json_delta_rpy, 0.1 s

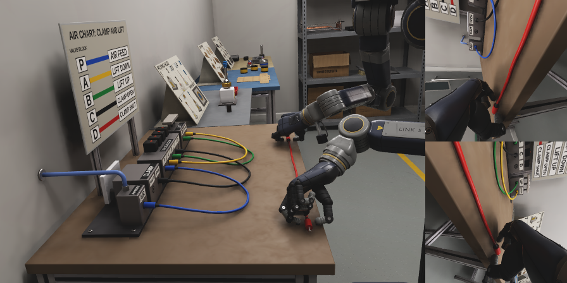R 341 -237 851, 3 -68 -73, 100 0 5, 17, tips 16 23 106, 17 67 108, 6 44 74, -10 40 66, -21 39 59. L 344 319 852, 4 68 -74, -100 0 -5, 17, tips 16 -23 106, 17 -66 107, 6 -44 74, -10 -41 66, -22 -39 59. Base. Camera 426 1006 1282, 14 -94 -32, -99 -11 -9

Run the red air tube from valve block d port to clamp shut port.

{"right": {"position": {"x": 0.3, "y": 0.1, "z": -0.8}, "grip": 0.13, "index": {"index_x": -0.8, "index_y": -1.3, "index_z": 0.1}}, "left": {"grip": 0.11, "index": {"index_x": -0.8, "index_y": 1.5, "index_z": 0.0}}}
